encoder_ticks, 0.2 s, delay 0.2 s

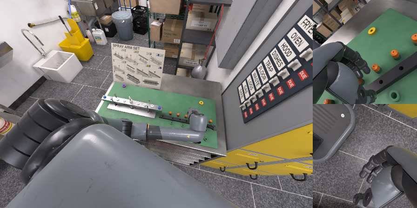R joints -37 12 -9 78 11 -55 -5, 13 -337 701, -78 0 -62, 62 1 -78, 32, tips 17 23 124, 26 71 125, 6 71 124, -15 71 121. L joints 18 12 -60 88 -16 -81 83, 496 -6 943, 0 1 -100, -96 -29 0, 33, tips 17 -22 123, 26 -71 125, 6 -72 125, -13 -40 66. Torso joints 879. Base. Head 31 57. Camera 110 35 1620, 47 27 -84, 51 -86 0
1623,2188,1951,2931,2174,1425,1990,32,17,23,124,26,71,125,6,71,124,-15,71,121,2254,2182,1369,3044,1869,1132,2998,33,17,-22,123,26,-71,125,6,-72,125,-13,-40,66,879,0,0,2048,2395,2700

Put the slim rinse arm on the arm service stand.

1624,2188,1951,2930,2175,1425,1990,31,17,23,124,26,71,124,6,70,125,-15,71,121,2250,2180,1367,3028,1864,1143,3008,30,17,-23,123,26,-70,125,6,-70,125,-13,-40,66,879,0,0,2048,2395,2700
